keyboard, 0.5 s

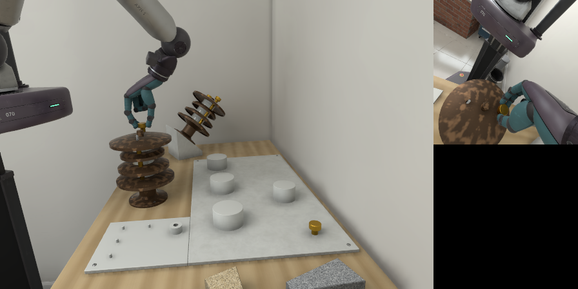R -218 162 800, 0 100 0, -98 0 19, 19, tips 16 28 125, 24 63 126, 6 63 126, -10 40 66, -22 39 59. Base. Camera 1197, -1 28 96, 100 5 0

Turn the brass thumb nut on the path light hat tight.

> a1 e28 x17 thumb 1 10 -4 index 0 -7 -2 middle 0 -6 -3 ring 0 0 -4 little 1 0 -3
